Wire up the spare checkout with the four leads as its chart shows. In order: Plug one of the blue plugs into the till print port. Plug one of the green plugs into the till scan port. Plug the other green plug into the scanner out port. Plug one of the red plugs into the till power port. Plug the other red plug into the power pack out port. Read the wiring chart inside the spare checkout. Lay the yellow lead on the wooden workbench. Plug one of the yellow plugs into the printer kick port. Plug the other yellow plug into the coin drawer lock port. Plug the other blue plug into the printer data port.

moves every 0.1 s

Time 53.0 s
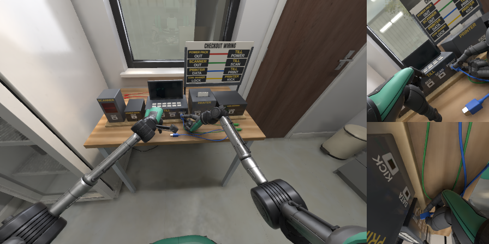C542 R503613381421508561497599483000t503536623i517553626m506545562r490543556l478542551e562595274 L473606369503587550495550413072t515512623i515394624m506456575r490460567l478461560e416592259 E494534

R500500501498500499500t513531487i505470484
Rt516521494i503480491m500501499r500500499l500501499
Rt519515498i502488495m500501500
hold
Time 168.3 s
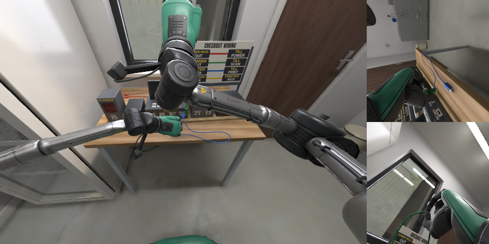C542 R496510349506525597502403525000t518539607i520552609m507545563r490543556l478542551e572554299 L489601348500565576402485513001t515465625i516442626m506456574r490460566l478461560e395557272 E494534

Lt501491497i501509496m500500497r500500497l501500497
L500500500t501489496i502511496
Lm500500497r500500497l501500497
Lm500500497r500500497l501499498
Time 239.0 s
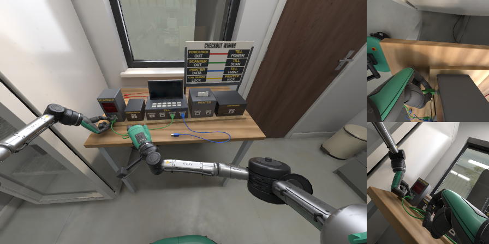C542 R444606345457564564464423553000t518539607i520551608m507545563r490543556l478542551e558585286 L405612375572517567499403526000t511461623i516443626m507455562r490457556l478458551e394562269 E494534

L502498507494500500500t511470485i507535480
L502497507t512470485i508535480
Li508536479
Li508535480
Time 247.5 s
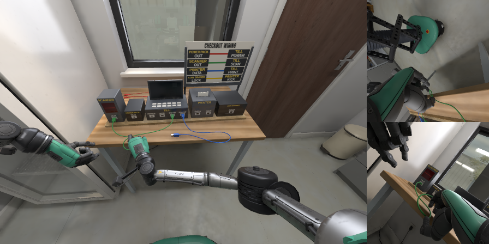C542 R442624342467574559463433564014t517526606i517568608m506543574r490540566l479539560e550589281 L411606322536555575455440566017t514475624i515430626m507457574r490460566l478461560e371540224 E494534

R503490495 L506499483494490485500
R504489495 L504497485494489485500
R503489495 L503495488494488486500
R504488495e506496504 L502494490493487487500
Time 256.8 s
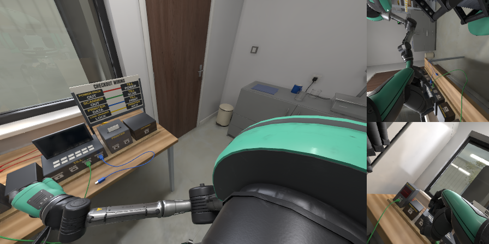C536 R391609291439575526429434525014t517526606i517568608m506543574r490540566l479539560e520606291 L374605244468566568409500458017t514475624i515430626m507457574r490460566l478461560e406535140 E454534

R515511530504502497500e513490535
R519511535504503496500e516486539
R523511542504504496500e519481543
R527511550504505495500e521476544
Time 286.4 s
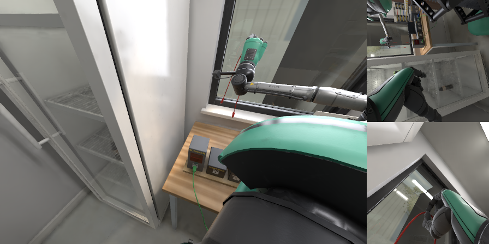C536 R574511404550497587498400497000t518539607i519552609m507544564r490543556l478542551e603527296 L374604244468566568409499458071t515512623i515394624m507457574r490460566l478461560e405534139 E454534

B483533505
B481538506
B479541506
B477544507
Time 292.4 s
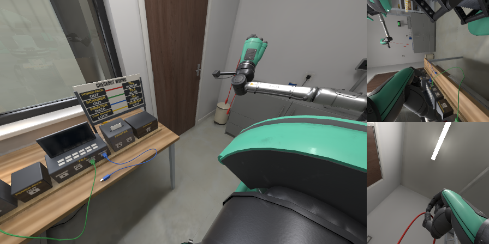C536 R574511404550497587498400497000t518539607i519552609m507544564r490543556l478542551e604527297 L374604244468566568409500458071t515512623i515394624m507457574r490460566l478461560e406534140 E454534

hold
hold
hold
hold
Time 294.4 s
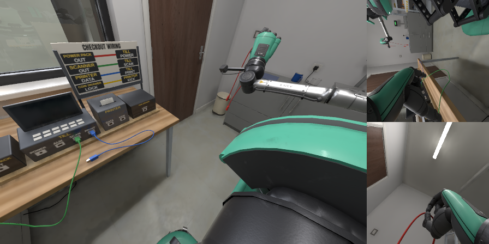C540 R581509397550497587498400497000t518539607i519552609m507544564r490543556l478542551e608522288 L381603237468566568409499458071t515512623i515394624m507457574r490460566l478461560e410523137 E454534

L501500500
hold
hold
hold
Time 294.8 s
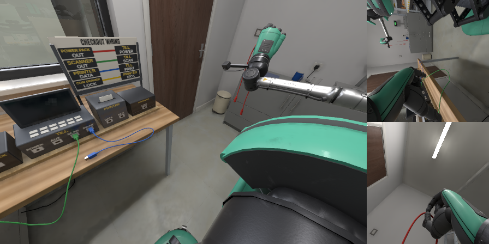C540 R582507396550497587498400497000t518539607i519552609m507544564r490543556l478542551e608522286 L382601237468566568409499458071t515512623i515394624m507457574r490460566l478461560e410522137 E454534

hold
hold
hold
hold
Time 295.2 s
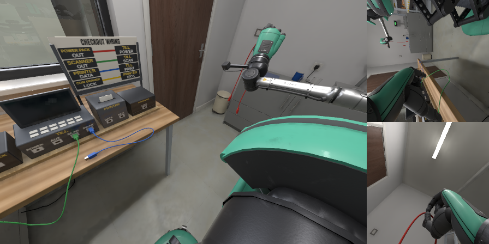C540 R582508396550497587498400497000t518539607i519552609m507544564r490543556l478542551e609522286 L382601237468566568409499458071t515512623i515394624m507457574r490460566l478461560e410522137 E454534

hold
hold
hold
hold
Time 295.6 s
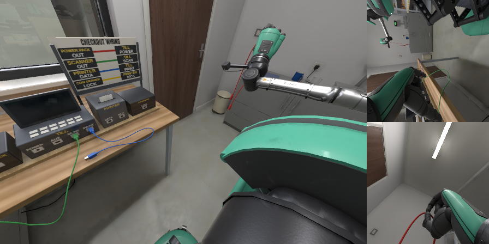C540 R582508396550497587498400497000t518539607i519552609m507544564r490543556l478542551e609522286 L382601237468566568409499458071t515512623i515394624m507457574r490460566l478461560e410522137 E454534

E511500
E537500
E572500
E604500
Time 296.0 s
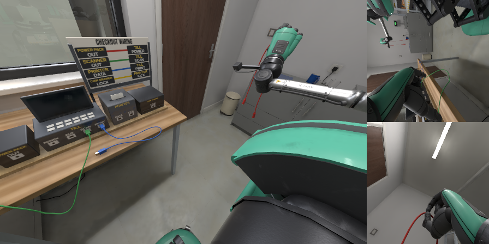C541 R600507386559497581498400497000t518539607i519552609m507544564r490543556l478542551e614522274 L383601249476566571405499468071t515512623i515394624m507457574r490460566l478461560e401521147 E460534

E622500
E620500
E599500
E564500
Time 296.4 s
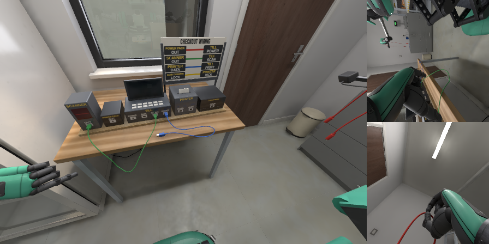C543 R660507323589497545497400498000t518539607i519552609m507544564r490543556l478542551e622521217 L405600299511566574401499515071t515512623i515394624m507457574r490460566l478461560e375521200 E488534

hold
hold
hold
hold
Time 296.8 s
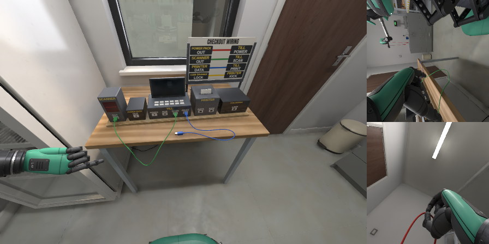C543 R670507304594497535497400499000t518539607i519552609m507544564r490543556l478542551e620521203 L414600309519566573403499526071t515512623i515394624m507457574r490460566l478461560e372521214 E494534

hold
hold
hold
hold
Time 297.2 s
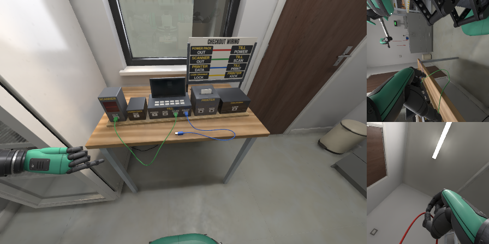C543 R670507304594497535497400499000t518539607i519552609m507544564r490543556l478542551e620521203 L414600310519566573403499526071t515512623i515394624m507457574r490460566l478461560e372521215 E494534

hold
hold
hold
hold
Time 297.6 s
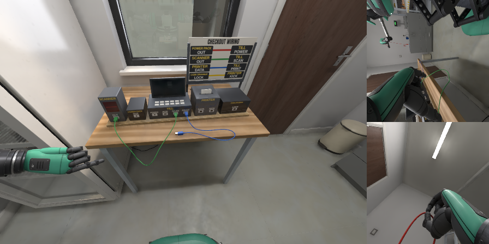C543 R670507304594497535497400499000t518539607i519552609m507544564r490543556l478542551e620521203 L414600310519566573403499526071t515512623i515394624m507457574r490460566l478461560e372521215 E494534

hold
hold
hold
hold
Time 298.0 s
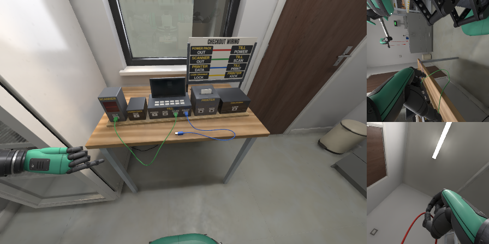C543 R670507304594497535497400499000t518539607i519552609m507544564r490543556l478542551e620521203 L414600310519566573403499526071t515512623i515394624m507457574r490460566l478461560e372521215 E494534

hold
hold
hold
hold
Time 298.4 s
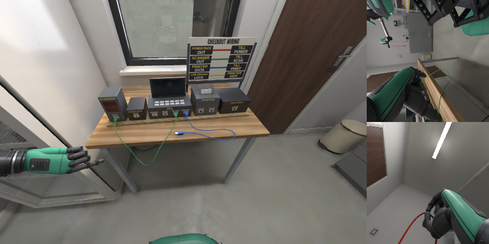C543 R670507304594497535497400499000t518539607i519552609m507544564r490543556l478542551e620521203 L414600310519566573403499526071t515512623i515394624m507457574r490460566l478461560e372521215 E494534

hold
hold
hold
hold
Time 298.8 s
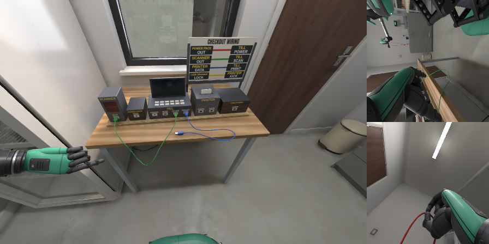C543 R670507304594497535497400499000t518539607i519552609m507544564r490543556l478542551e620521203 L414600310519566573403499526071t515512623i515394624m507457574r490460566l478461560e372521215 E494534

hold
hold
hold
hold
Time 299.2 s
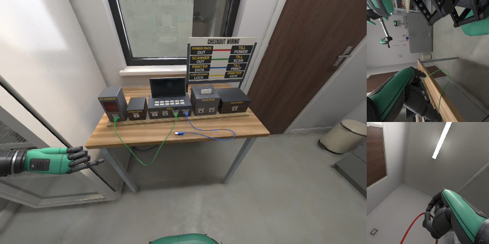C543 R670507304594497535497400499000t518539607i519552609m507544564r490543556l478542551e620521203 L414600310519566573403499526071t515512623i515394624m507457574r490460566l478461560e372521215 E494534

hold
hold
hold
hold
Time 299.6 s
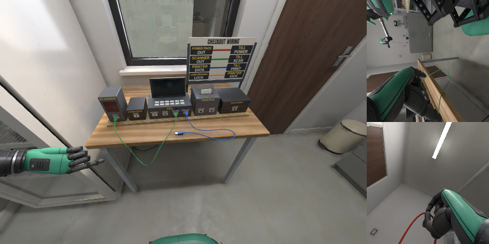C543 R670507304594497535497400499000t518539607i519552609m507544564r490543556l478542551e620521203 L414600310519566573403499526071t515512623i515394624m507457574r490460566l478461560e372521215 E494534

hold
hold
hold
hold
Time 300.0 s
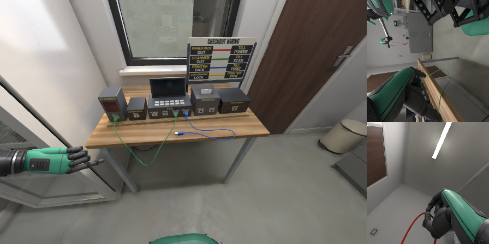C543 R670507304594497535497400499000t518539607i519552609m507544564r490543556l478542551e620521203 L414600310519566573403499526071t515512623i515394624m507457574r490460566l478461560e372521215 E494534

hold
hold
hold
hold
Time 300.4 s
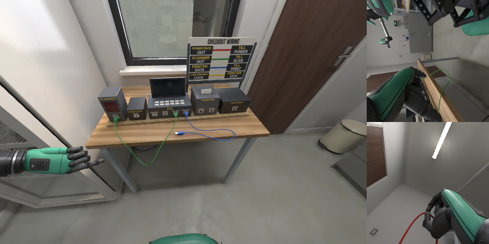C543 R670507304594497535497400499000t518539607i519552609m507544564r490543556l478542551e620521203 L414600310519566573403499526071t515512623i515394624m507457574r490460566l478461560e372521215 E494534

hold
hold
hold
hold
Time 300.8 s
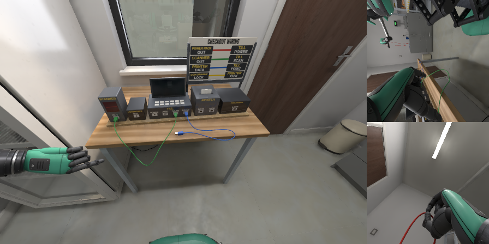C543 R670507304594497535497400499000t518539607i519552609m507544564r490543556l478542551e620521203 L414600310519566573403499526071t515512623i515394624m507457574r490460566l478461560e372521215 E494534

hold
hold
hold
hold
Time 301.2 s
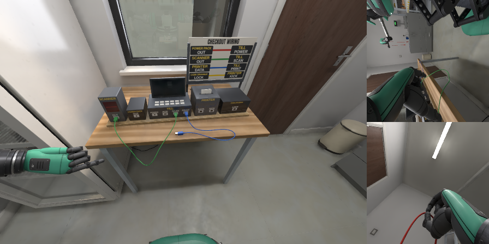C543 R670507304594497535497400499000t518539607i519552609m507544564r490543556l478542551e620521203 L414600310519566573403499526071t515512623i515394624m507457574r490460566l478461560e372521215 E494534

hold
hold
hold
hold
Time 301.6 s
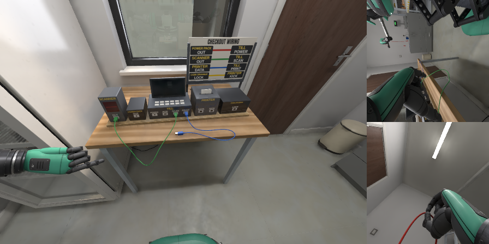C543 R670507304594497535497400499000t518539607i519552609m507544564r490543556l478542551e620521203 L414600310519566573403499526071t515512623i515394624m507457574r490460566l478461560e372521215 E494534

hold
hold
hold
hold
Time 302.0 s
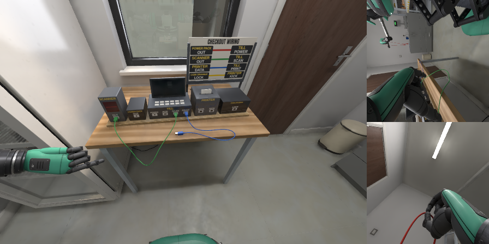C543 R670507304594497535497400499000t518539607i519552609m507544564r490543556l478542551e620521203 L414600310519566573403499526071t515512623i515394624m507457574r490460566l478461560e372521215 E494534

hold
hold
hold
hold
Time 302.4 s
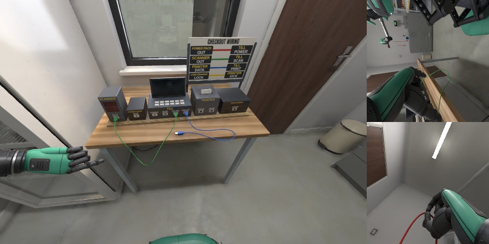C543 R670507304594497535497400499000t518539607i519552609m507544564r490543556l478542551e620521203 L414600310519566573403499526071t515512623i515394624m507457574r490460566l478461560e372521215 E494534

hold
hold
hold
hold
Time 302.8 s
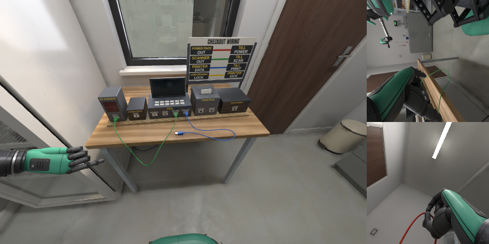C543 R670507304594497535497400499000t518539607i519552609m507544564r490543556l478542551e620521203 L414600310519566573403499526071t515512623i515394624m507457574r490460566l478461560e372521215 E494534

hold
hold
hold
hold
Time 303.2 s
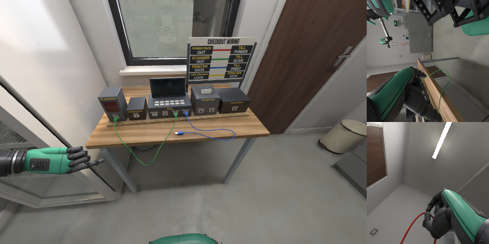C543 R670507304594497535497400499000t518539607i519552609m507544564r490543556l478542551e620521203 L414600310519566573403499526071t515512623i515394624m507457574r490460566l478461560e372521215 E494534

hold
hold
hold
hold
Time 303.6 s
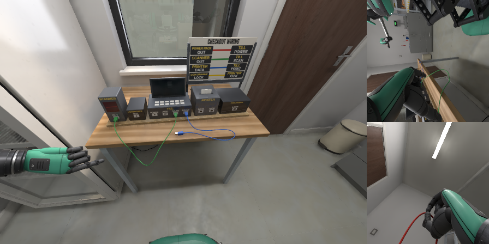C543 R670507304594497535497400499000t518539607i519552609m507544564r490543556l478542551e620521203 L414600310519566573403499526071t515512623i515394624m507457574r490460566l478461560e372521215 E494534

hold
hold
hold
hold
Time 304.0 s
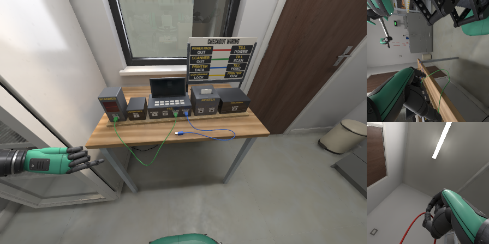C543 R670507304594497535497400499000t518539607i519552609m507544564r490543556l478542551e620521203 L414600310519566573403499526071t515512623i515394624m507457574r490460566l478461560e372521215 E494534

hold
hold
hold
hold
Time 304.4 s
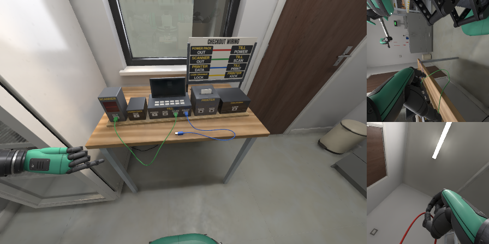C543 R670507304594497535497400499000t518539607i519552609m507544564r490543556l478542551e620521203 L414600310519566573403499526071t515512623i515394624m507457574r490460566l478461560e372521215 E494534

hold
hold
hold
hold
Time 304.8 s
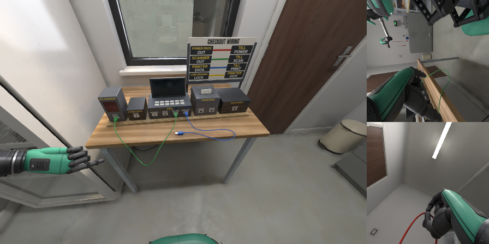C543 R670507304594497535497400499000t518539607i519552609m507544564r490543556l478542551e620521203 L414600310519566573403499526071t515512623i515394624m507457574r490460566l478461560e372521215 E494534

hold
hold
hold
hold
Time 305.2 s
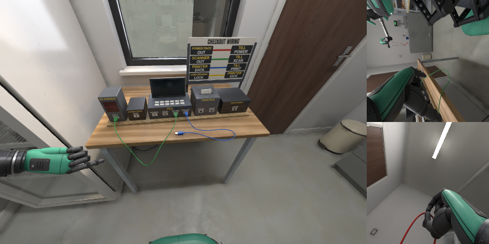C543 R670507304594497535497400499000t518539607i519552609m507544564r490543556l478542551e620521203 L414600310519566573403499526071t515512623i515394624m507457574r490460566l478461560e372521215 E494534

hold
hold
hold
hold
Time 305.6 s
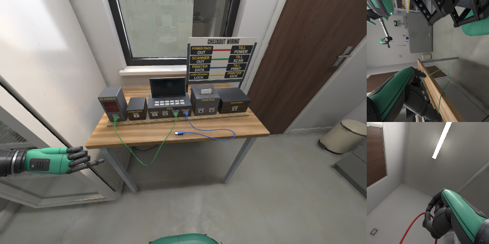C543 R670507304594497535497400499000t518539607i519552609m507544564r490543556l478542551e620521203 L414600310519566573403499526071t515512623i515394624m507457574r490460566l478461560e372521215 E494534

hold
hold
hold
hold
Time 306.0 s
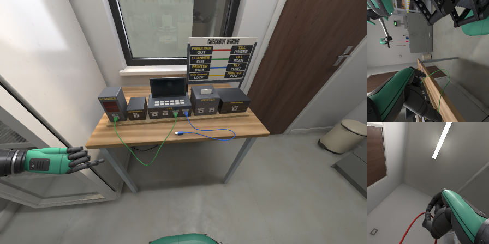C543 R670507304594497535497400499000t518539607i519552609m507544564r490543556l478542551e620521203 L414600310519566573403499526071t515512623i515394624m507457574r490460566l478461560e372521215 E494534

hold
hold
hold
R497500501 L505498501t500496501i500501500
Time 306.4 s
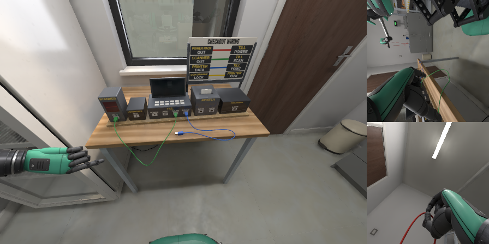C543 R670507304594497535497400499000t518539607i519552609m507544564r490543556l478542551e620521203 L414600310519566573403499526071t515512623i515394624m507457574r490460566l478461560e372521215 E494534

R495500502500499500500 L510496503t500488502i500506502
R491500505500498500500 L514495504t500485501i500511502
R487499507500497500500 L514495504500501500500t500486497i500515499
R482499509500496500500 L514495504t500490492i500512497
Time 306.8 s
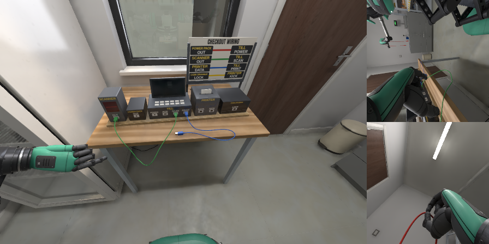C543 R667507306593497537497400499000t518539607i519552609m507544564r490543556l478542551e620521203 L419599311520566573404499527050t515497624i515407626m507457574r490460566l478461560e372521215 E494534

R479499510499495500500 L515495504t501489484i500509490
R474500513499494501500 L516495504t501491486i501510484
R470500516499493501500 L517494505t501490490i501510486
R464500518499492500500 L518494506t501490496i501510492
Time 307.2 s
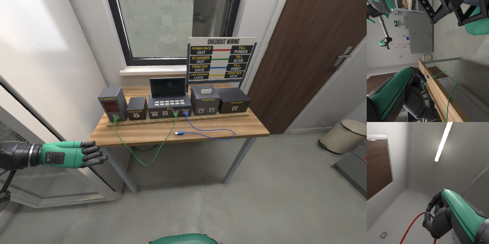C543 R657507311590498544498400500000t518539607i519552609m507544564r490543556l478542551e621522205 L425597313520566572404499527029t516484608i516422610m507457574r490460566l478461560e372523217 E494534

R460500519499491500500 L519494506t500496499i500502498
R456500521499490500500 L519494505501501499500t500493498i501508498m500500498r500500498l501500498
R453500522499489501500 L518494504t500499500i501504500m499500500r500500501l501500500
R450499522499489501500 L518494505r500500501
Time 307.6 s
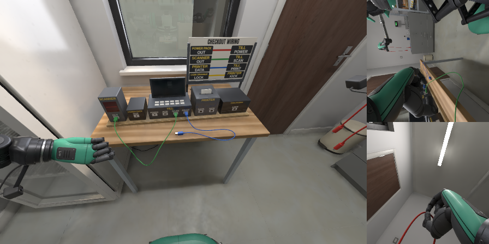C543 R640507320583499555498400501000t518539607i519552609m507544564r490543556l478542551e623523211 L433595315521565573404500528017t517476606i517430607m506457573r490460565l479461559e371526219 E494534

R448500522499488501500 L518494505500501500500t500501500i500501501m500500501r500500501l500500501
R448499522499488500500 L519494505t500498499i500504499
R448500521499488500500 L518494505t501491497i502510496m500500497r500500497l500500498
R447499519499488500500 L518494505t500499500i500501500m500499500r500500499l500499500
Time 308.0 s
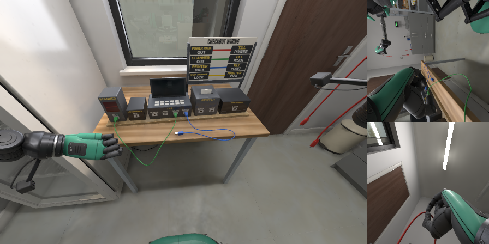C543 R619507329574501568499400502000t518539607i519552609m507544564r490543556l478542551e626527221 L440592317521566572404500529013t517474605i518434606m506457574r490460565l479461559e371533221 E494534

R447500518499488501500 L518494505t500502501i499496501m500500501r500500501
R446500516499488501500 L518494506l500500501
R446500515499488500500 L518494506r500500501
R445500514499488500500 L518494506500501500500
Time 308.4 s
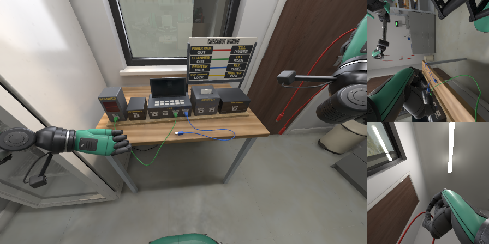C543 R597507336562503579500400504000t518539607i519552609m507544564r490543556l478542551e627532236 L447590319522566572404500529017t517476606i517431607m506457574r490460566l478461560e372549222 E494534

R446500513499488500500 L519494505
R445500512499489501500 L519494505
R445500511499489501500t500506497i501494496 L518494504
R445500510499488501500e484514543 L518494505
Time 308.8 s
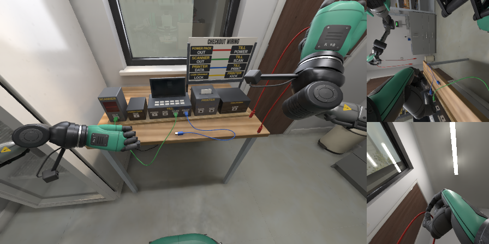C543 R574508342549505587501400505000t518539607i519552609m507544564r490543556l478542551e623539254 L455588321522566572404500530017t517476606i517430607m506457574r490460566l478461560e374558227 E494534

R445499509499488500500 L518494505
R444499507499488500500 L518494505500501500500
R444500505499488500500m500501499 L518494505
R445500504499488501500e473510537 L518494505
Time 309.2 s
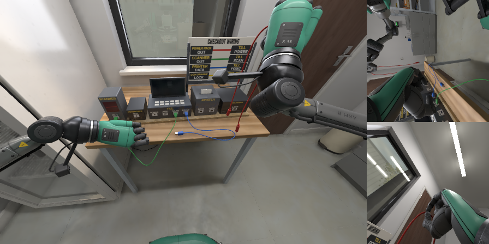C543 R552508345535507594500400507000t518539607i519552609m507545564r490543556l478542551e615545270 L462586323523566572405500530017t517476606i517430607m506457574r490460566l478461560e378564234 E494534

R444500503499488501500e470508536 L518494505
R444500502499489501500e468507534 L518494504
R444500502499489500500m500499501e466507531 L518494504500501499500
R445500501500489500500e466505528 L518493505
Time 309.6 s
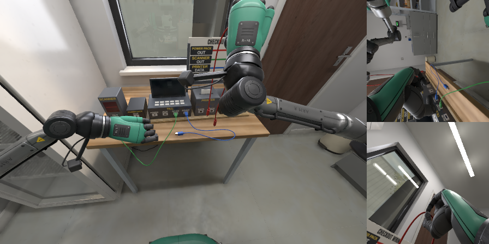C543 R529508347520508598500400509000t518539607i519552609m507545563r490543556l478542551e602548285 L469584325523566572405500531017t517476606i517430607m506457574r490460566l478461560e381569240 E494534

R447500500500489500500e466504525 L518494505
R450499499499490501500t501507496i502493495e466503522 L518494505
R454499499499490501500t501508496i502492495m500501499e469502517 L518494505
R459500498499491501500t500505497i500494496e473501514 L518494505
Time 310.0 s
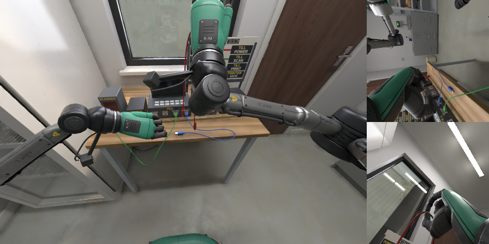C543 R508508347507510599500400510000t519539607i522551608m507545564r490543556l478542551e588549294 L477581327524566572405500531017t517476606i517430607m506457574r490460566l478461560e386572247 E494534

R464500498500492500500t499506497i498495497e476501511 L518494504
R470500499499494500500t499505497e479501509 L517495503500501500500
R474499500500495500500e482500507 L515494504
R479500499500495500500m500500501e486500505 L513495503
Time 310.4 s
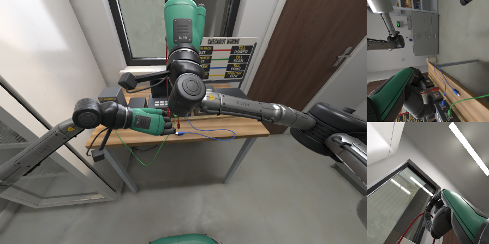C543 R495508347498510599499401510000t518538607i519551609m507545563r490543556l478542551e579549298 L483579329524566571405500532017t517476606i517430607m506457574r490460566l478461560e390574253 E494534

R483500499500496500500e489500504 L512496503
R489500499 L512496503
R493499499 L512496503
R497500499500499500500
